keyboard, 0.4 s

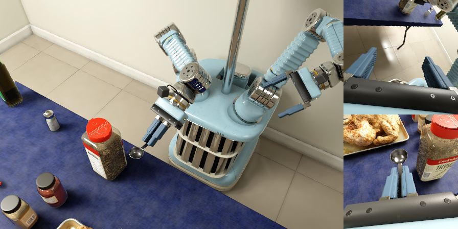R -63 691 505, -59 51 -62, -75 -7 66, 10. L 320 663 639, -86 49 -14, -35 -38 85, 94. Camera 851, 0 75 66, 100 0 0

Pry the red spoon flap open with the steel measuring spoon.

R> a29 r52 w70 i4 q3 j1 x10
